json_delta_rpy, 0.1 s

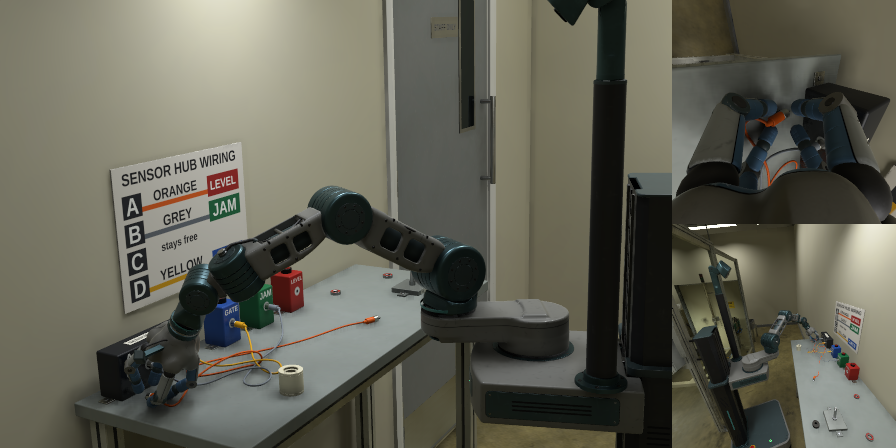R 760 250 28, 52 -18 -84, 33 -86 39, 34, tips 0 -26 158, 26 0 157, 0 26 158, -27 0 157. Base. Camera 35 1632 683, 24 -94 -22, -97 -24 -4

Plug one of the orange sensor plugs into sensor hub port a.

{"arm": {"grip": 0.17, "thumb": {"thumb_x": 0.0, "thumb_y": 6.1, "thumb_z": 0.0}, "index": {"index_x": -5.1, "index_y": 0.0, "index_z": 0.0}, "middle": {"middle_x": 0.0, "middle_y": -5.3, "middle_z": 0.1}, "ring": {"ring_x": 5.1, "ring_y": 0.0, "ring_z": 0.1}}}
